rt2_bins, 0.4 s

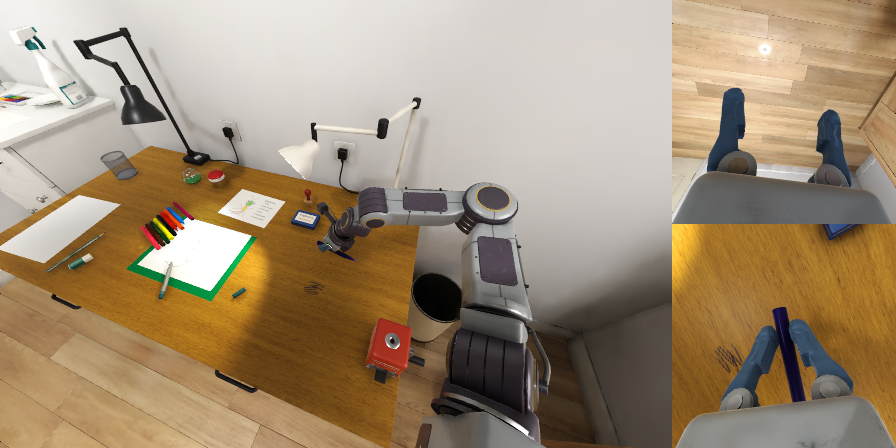R 421 -395 826, 52 -2 -86, -3 -100 0, 11. L 347 178 975, 3 -5 -100, -100 -6 -3, 72. Base. Head -60 49. Camera 199 -68 1367, 33 -57 -75, -87 -50 0

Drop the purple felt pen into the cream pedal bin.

0 128 128 128 128 128 128 255 128 128 128 128 128 128 0 40 82 137 128 128
